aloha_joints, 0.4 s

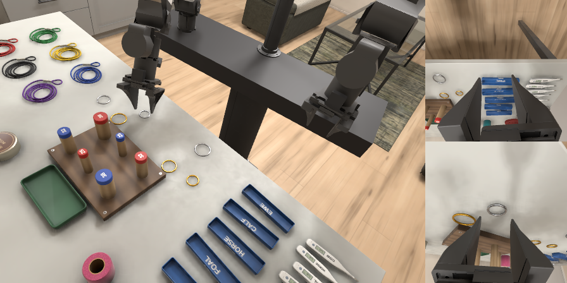R joints 22 25 118 7 90 0, 443 -146 28, 46 19 -86, -38 92 0, 46. L joints 2 -6 117 55 89 -1, 318 290 163, 24 -2 -97, 5 100 -1, 48. Camera 853 284 574, -60 -28 -75, -56 81 14
[0.034, -0.104, 2.040, 0.965, 1.562, -0.010, 0.64, 0.382, 0.435, 2.052, 0.129, 1.566, -0.007, 0.61]

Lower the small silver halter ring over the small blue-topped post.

[0.034, -0.104, 2.041, 0.965, 1.562, -0.010, 0.64, 0.382, 0.463, 2.082, 0.077, 1.566, -0.007, 0.61]
